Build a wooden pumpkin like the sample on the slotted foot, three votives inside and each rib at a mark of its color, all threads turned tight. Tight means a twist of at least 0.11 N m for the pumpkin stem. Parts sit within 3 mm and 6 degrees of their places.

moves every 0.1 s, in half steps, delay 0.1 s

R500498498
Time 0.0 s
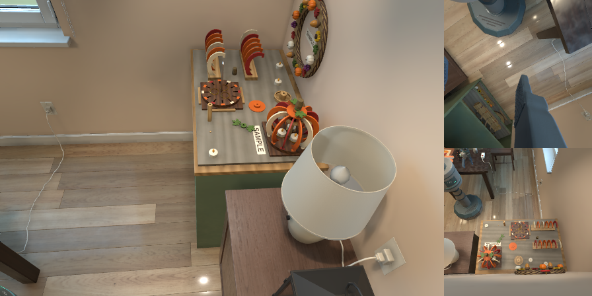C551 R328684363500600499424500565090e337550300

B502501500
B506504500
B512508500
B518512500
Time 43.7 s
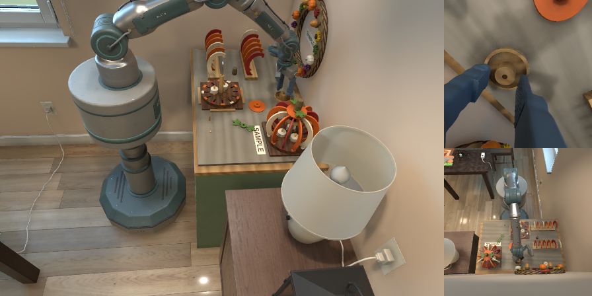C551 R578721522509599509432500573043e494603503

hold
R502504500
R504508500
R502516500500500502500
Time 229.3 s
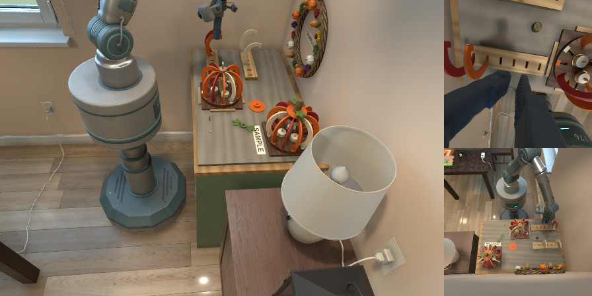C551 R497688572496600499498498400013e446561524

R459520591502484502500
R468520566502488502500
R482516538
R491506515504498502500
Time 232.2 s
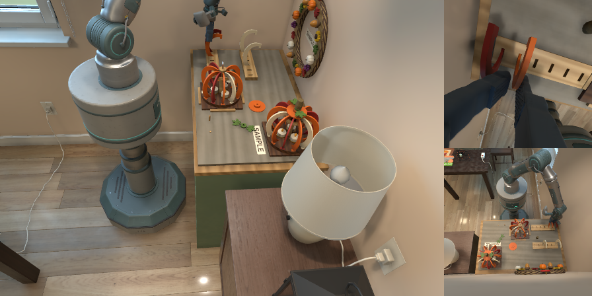C551 R489704591495600499510500400013e449572541

hold
hold
hold
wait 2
R498468498
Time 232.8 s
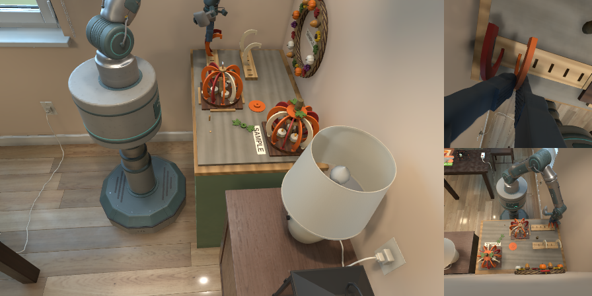C551 R489704591495600499510500400005e449572541

R498438498
R499422492500504500500
R502426480500514500500
R513444446498546498500
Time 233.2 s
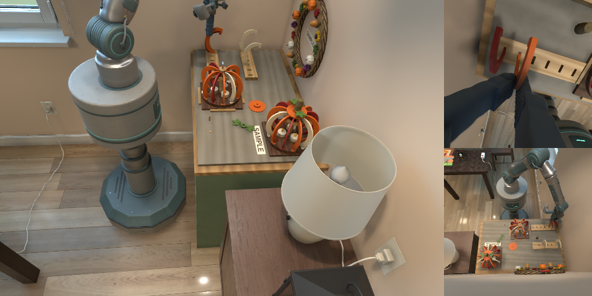C551 R489694591496600499509500400005e446567537

R523466411498576498500
R529484389498592498500
R530496382498600498500
R528508383496602498500
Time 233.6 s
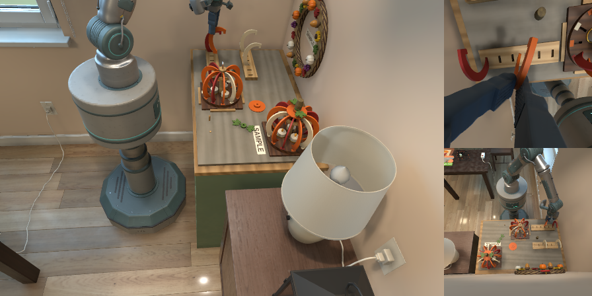C551 R494686575497600500461499408005e444560525

R529516385496600498500
R529524389498594498500
R526532397498586498500
R519536426498562498500
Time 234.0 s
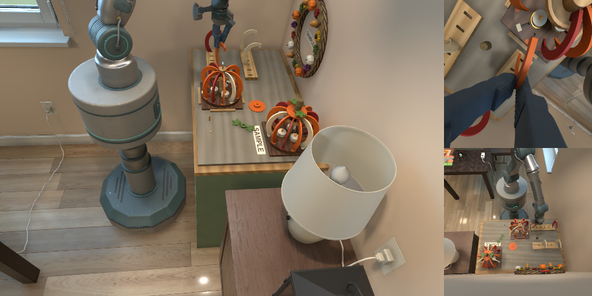C551 R501690550498600501409498459005e446557514

R510536457498536498500
R502522482498516498500
R499506494
hold
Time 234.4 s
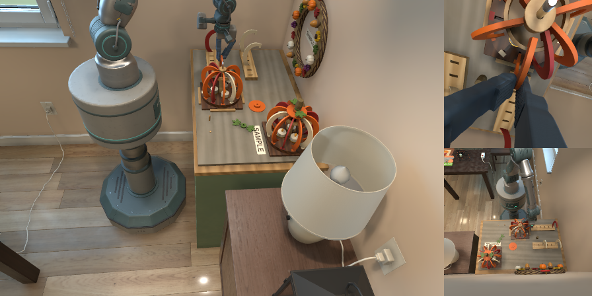C551 R504697539499600500400499491005e451559512

hold
hold
R498502498
R498508498498500500500
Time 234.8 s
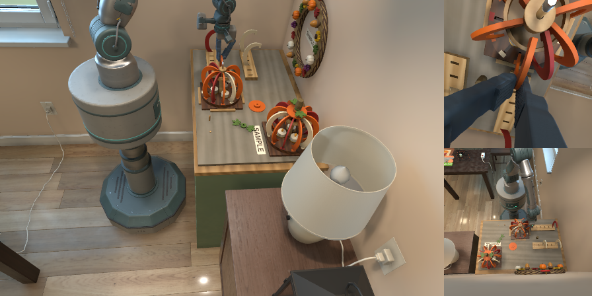C551 R504697539499600500400499490005e451559512

R498510498
R500508498
R500506498
R498508498
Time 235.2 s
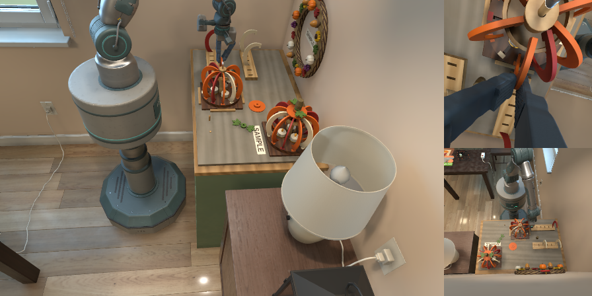C551 R504699539498600499400498491005e452560513

R498508498
R498508498
R498508496
R498508496
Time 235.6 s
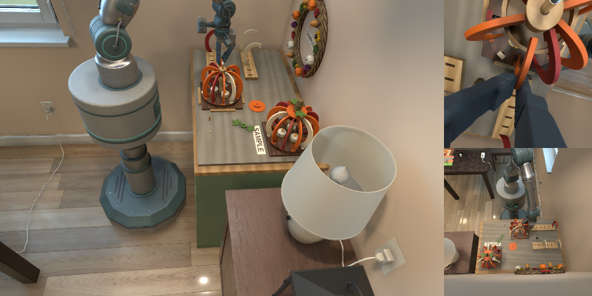C551 R504702539499600499400499491005e454561514

R498504498
hold
hold
R498500498500500502510
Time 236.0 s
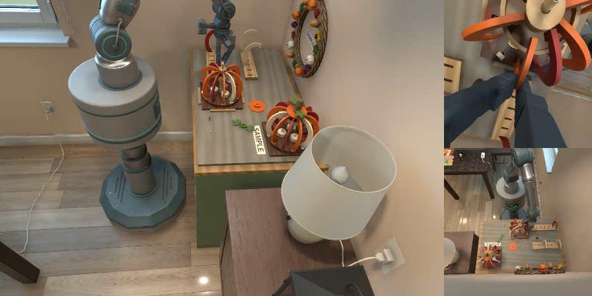C551 R504703539499600499400499491005e455562514

R500500498502500502507
R498500498502500500500
hold
hold
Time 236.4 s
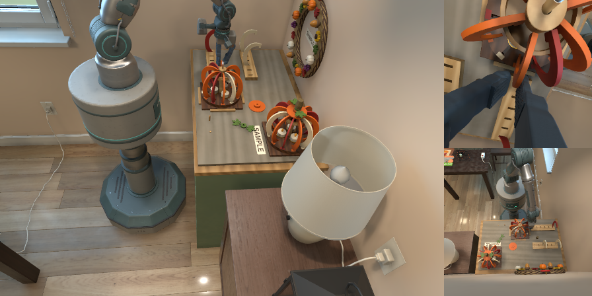C551 R504703539498600499400498490013e455562514

hold
R498496498
R496494498
R494482497
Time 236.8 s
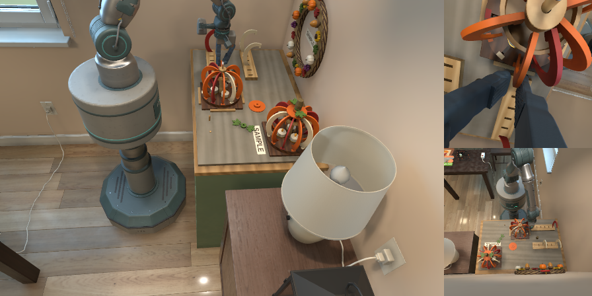C551 R504703539498600499400498490013e455562514

R496456496
R498432498
R498418498
R497426506500494500500
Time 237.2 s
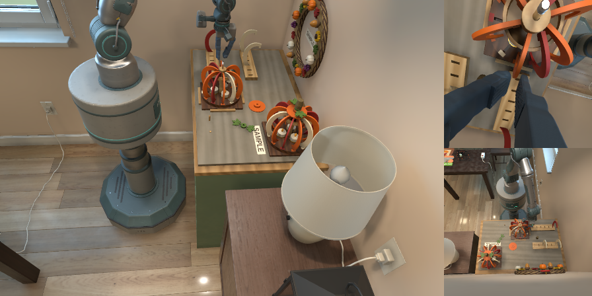C551 R503693539498600500400498490013e449558511

R491450531500476502500
R484476562500454502500
R477494595500432502500
R471502613502418502500
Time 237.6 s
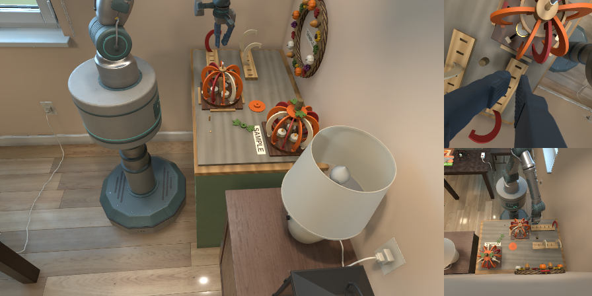C551 R501684549498600499406498467013e443555511

R468508620502412502500
R470512620504412502500
R470516618504414504500
R469520616504414504500
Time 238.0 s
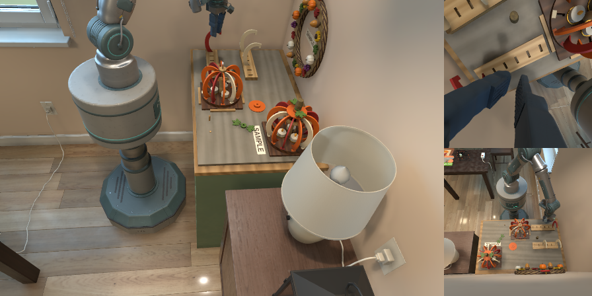C551 R495686574497600499445497417013e444560524

R471522611506418501500
R476524597506428501500
R481524570504446502500
R488520543504466502500
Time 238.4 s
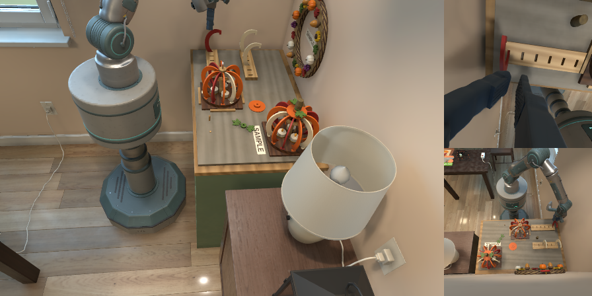C551 R489691597495600499499499400013e445567538

R494510517
hold
hold
hold
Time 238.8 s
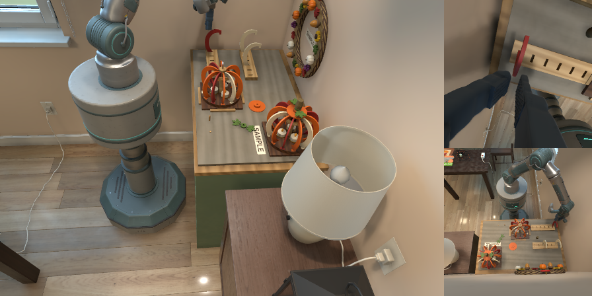C551 R488693601495600500509500400013e446571542

R500502500500500498500
R500508502
R500514502500498498500
R500520498
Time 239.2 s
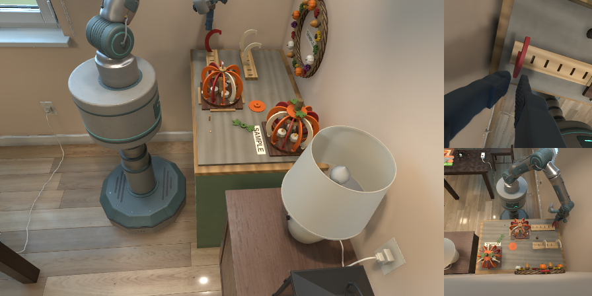C551 R489695601495600500509500400013e446571542

R498526496
R498530496
R498526498
R498520498
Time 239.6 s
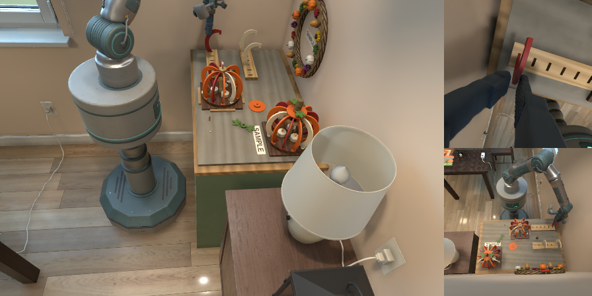C551 R489701601496600499510500400013e448574545

R498510500
R498504500
hold
R498498498500500500487
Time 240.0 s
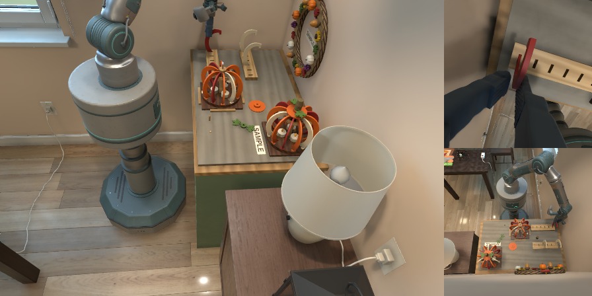C551 R489704602496600500510500400013e449575546

hold
hold
hold
hold
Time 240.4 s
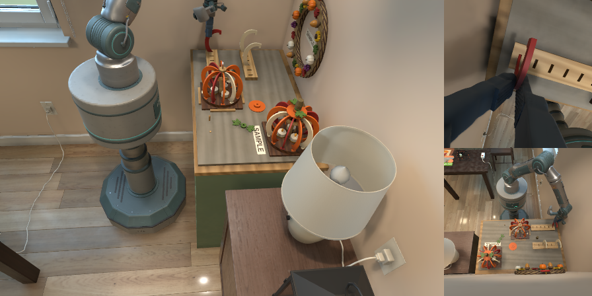C551 R489704602496600499510500400005e449576546

hold
R498466498
R500436496500504500500
R508422477500524500500
R519426454500548500500
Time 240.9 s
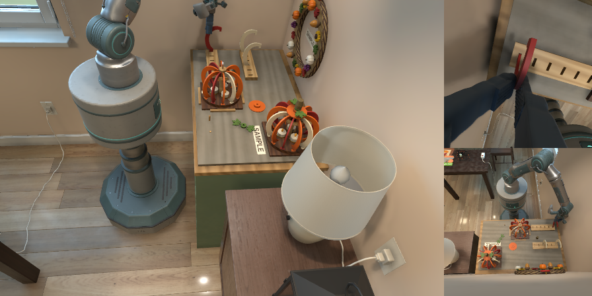C551 R489698602496600499509500400005e447572544

R533430426498576500500
R543436407496596498500
R546444399496606498500
R546448399496610498500
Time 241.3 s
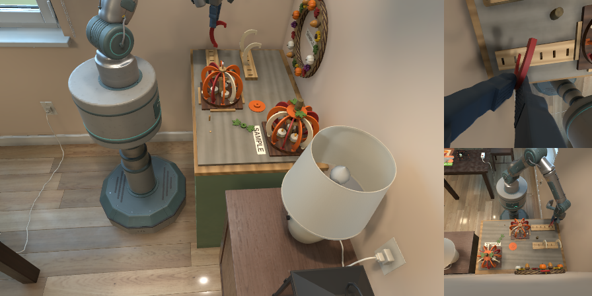C551 R496683588496600500458499409005e445563531

R546452397496610500500
R546454397498608500500
R546458397498608498500
R546460399496610498500
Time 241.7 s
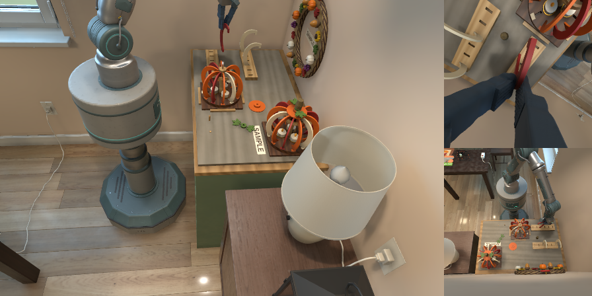C551 R506673566497600501405497469005e444557518

R546462399496610498500
R546464399498608498500
R546466397498608498500
R546470397498608500500
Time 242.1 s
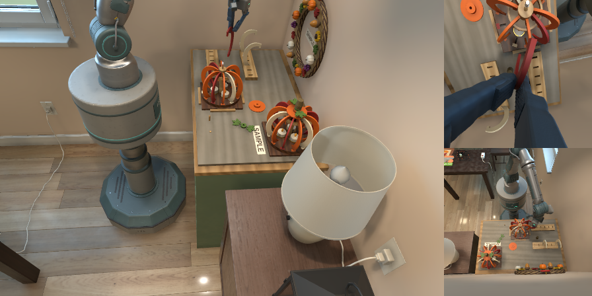C551 R516665545498600501413498549005e443554507

R544478401498604500500
R541488411498596498500
R528512435498570498500
R516538462498542498500
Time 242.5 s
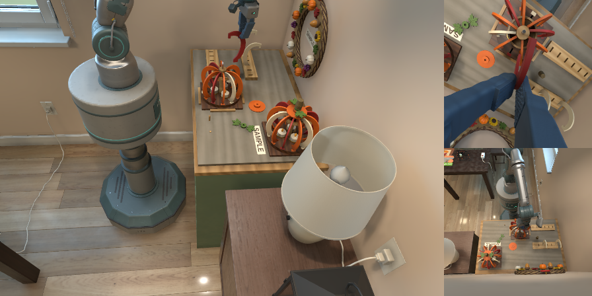C551 R526661524498600502472498596005e446554500

R506574483498518498500
R502602496
R498616500
R498612502
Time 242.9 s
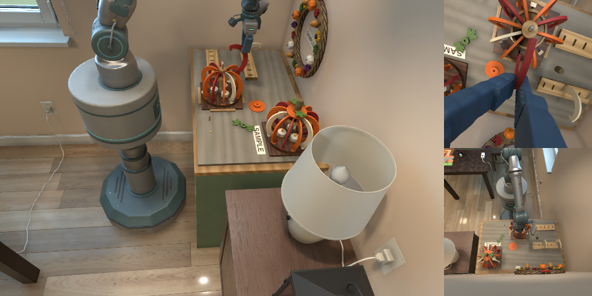C551 R529676519499600501491499600005e453558500

R498590500
R498564500
R496532498
hold
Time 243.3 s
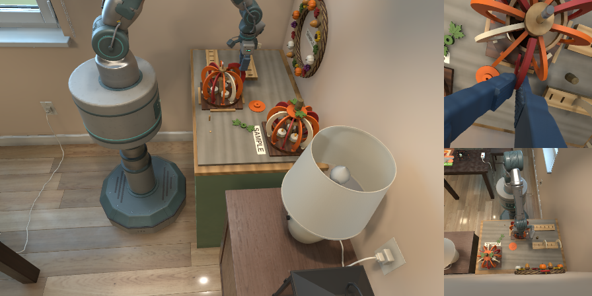C551 R529696519499600501490499600005e463565502

hold
hold
hold
hold
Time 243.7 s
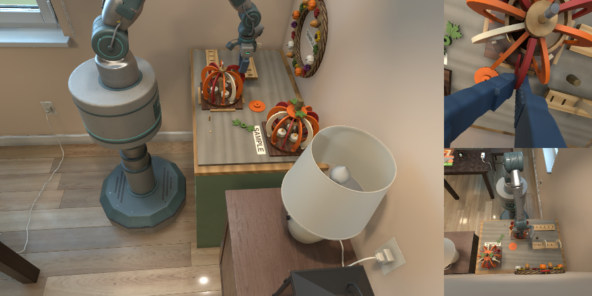C551 R529697519499600501490499600005e464565502

R500498500
R502498504502502502500
hold
R500500502
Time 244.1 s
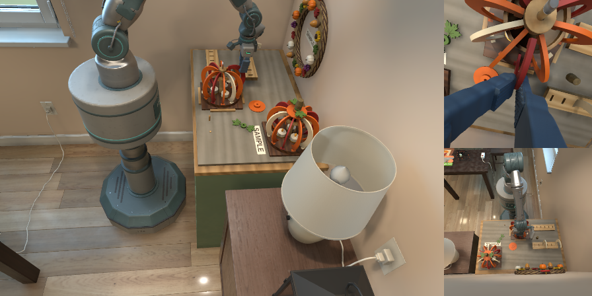C551 R529697520499600502491498600005e465566503

R498502500
R496506500
R496508498
R498508498
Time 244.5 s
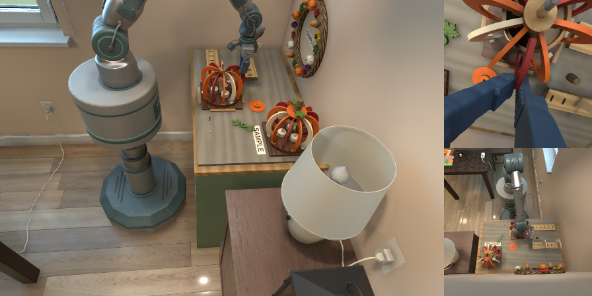C551 R529699520499600502491498600005e465566503

R498508498
R498508498
R498508500
R498508500
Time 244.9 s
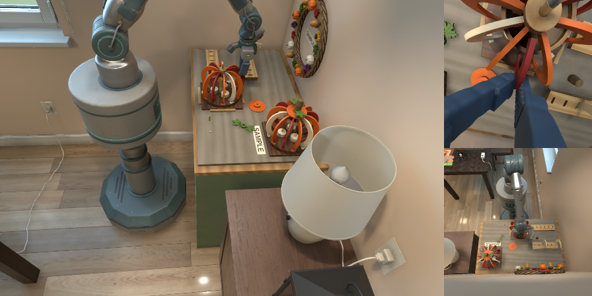C551 R529701520499600502491498600005e466567503

R498506500
hold
hold
R498500498500500500510
R498500498500500500507
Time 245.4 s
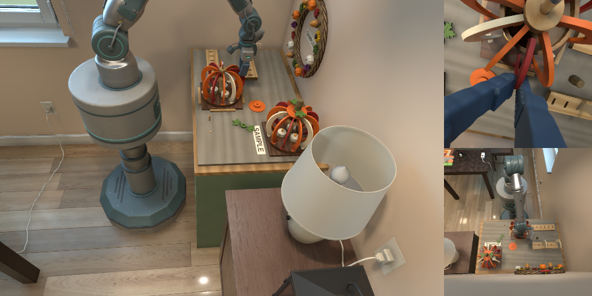C551 R529702520499600502491498600005e467568503

hold
hold
R498496500
R498494502
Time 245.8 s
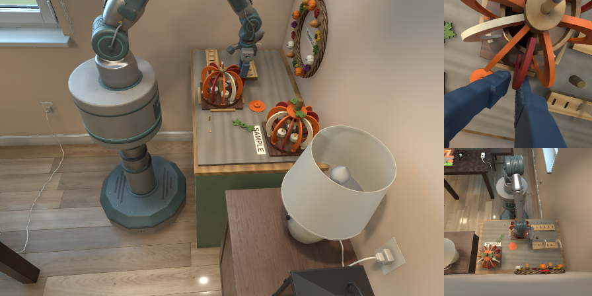C551 R529703520498600502491498600013e467568503

R498478504
R498454502
R498432500
R496420498
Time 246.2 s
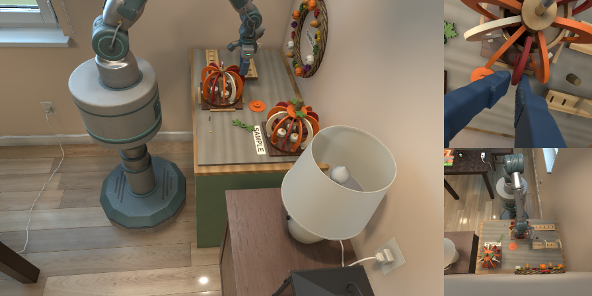C551 R529698521499600502491498600013e465566503

R499428510
R503450528
R510476557498500502500
R515494587
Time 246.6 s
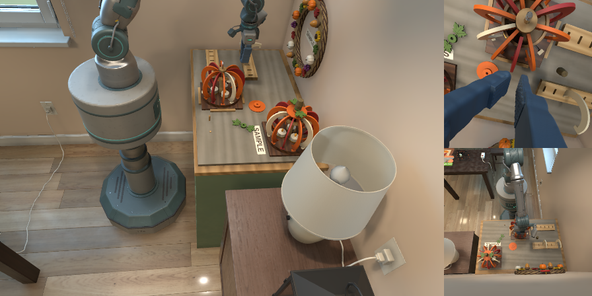C551 R529684523499600502491498600013e458561503

R517506609
R516510615500500502500
R515514613500500502500
R515518613
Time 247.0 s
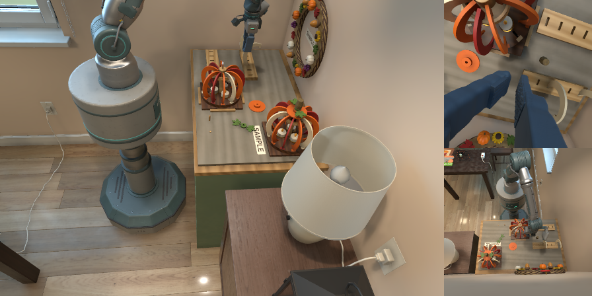C551 R533685545497600500491500600013e463567513

R515520609500500500500
R514522603500500502500
R513524585
R508524559
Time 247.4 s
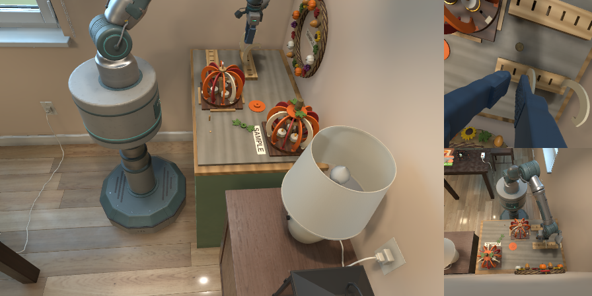C551 R537689569495600499491501600013e469578527

R503516532
R501506510
hold
hold
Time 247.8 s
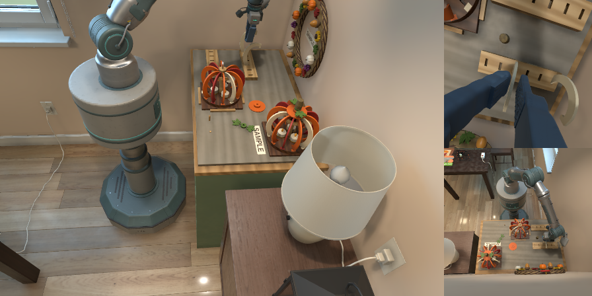C551 R538693578495600499491501600013e471584532

R500502496502498500500
R499508494
R499514494
R498520496
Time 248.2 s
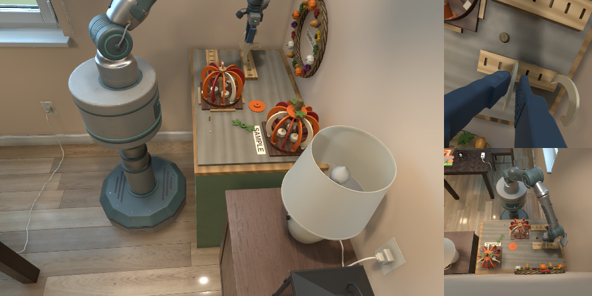C551 R538695577495600500490500600013e471584532

R498528498
R498532498
R498528498
R498520498
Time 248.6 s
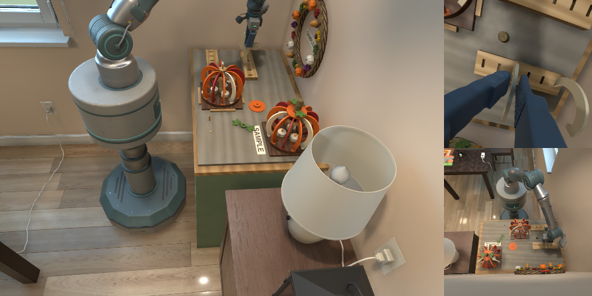C551 R539701577495600500490500600013e473587533

R498512496
R498504496
R498500496
R500498496500500500487
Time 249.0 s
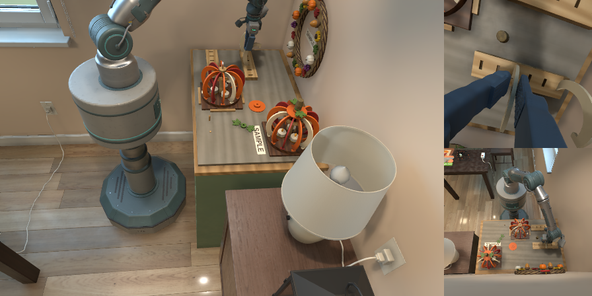C551 R538704577495600500490500600013e474588533

R500496496
hold
hold
hold
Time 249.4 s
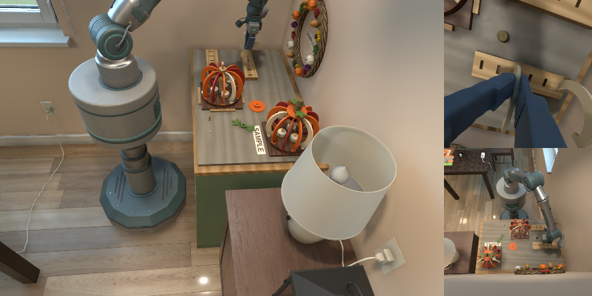C551 R539704577495600500490500600005e474589533

hold
R498466496
R498436496
R493424493
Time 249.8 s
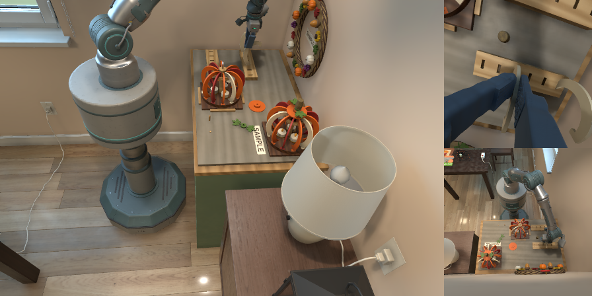C551 R539700577495600500490500600005e474587533

R486432485
R466436461
R443438437
R430438421500500498500
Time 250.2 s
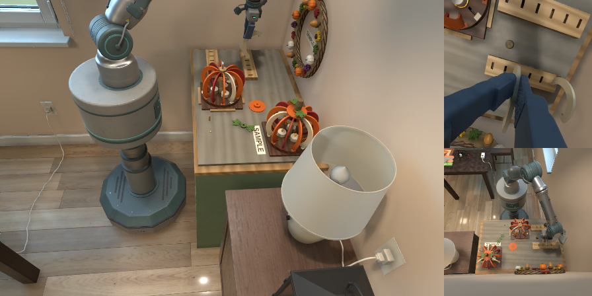C551 R534686571496600500490500600005e467578528

R425440415
R423442413500500500500
R423446413
R423446413500498500500
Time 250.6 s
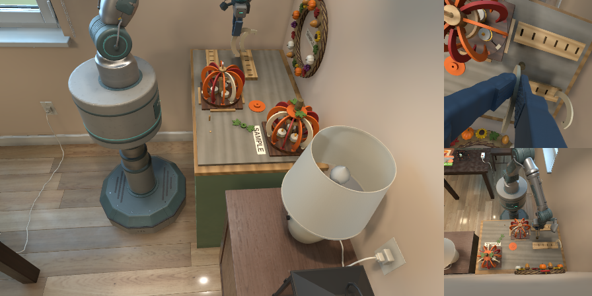C551 R518674553497600501490499600005e452560515

R423448411
R420448410498500500500
R420450410
R421452412498500498500
